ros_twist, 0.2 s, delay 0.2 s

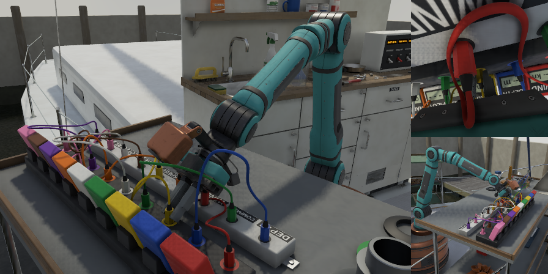R 917 -183 53, 73 -26 -64, 33 94 0, 16. Camera 1389 131 436, -83 -42 -37, -46 89 0

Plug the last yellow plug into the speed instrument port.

twist: {linear: {x: -0.001, y: 0.001, z: 0.002}, angular: {x: 0.00, y: 0.00, z: 0.00}}
gripper: {position: 0.001}
